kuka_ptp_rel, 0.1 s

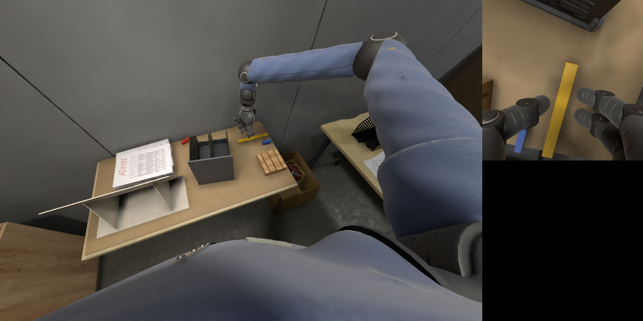R joints 89 26 -108 90 -72 -1 131, 804 -102 1013, 0 0 -100, 92 40 0, 32, tips 0 -28 177, 15 27 178, -15 27 178. Torso joints 927. Base. Head -5 56. Camera 130 -12 1730, 55 -5 -83, -9 -100 0

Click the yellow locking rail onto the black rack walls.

PTP_REL {A1 -0.53, A2 0.17, A3 0.41, A4 -0.17, A5 0.09, A6 -0.49, A7 2.51}
GRIP(32.8)
